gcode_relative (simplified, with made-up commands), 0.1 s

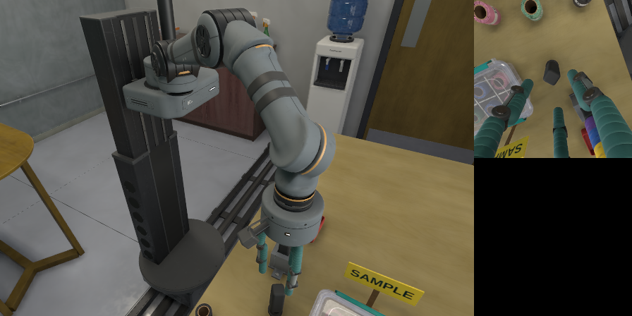R 598 -341 147, 0 0 -100, -97 -23 0, 60. Camera 675 -680 654, -39 73 -57, 88 47 0

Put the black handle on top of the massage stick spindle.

G91 G1 X0.0 Y-0.2 Z-8.2
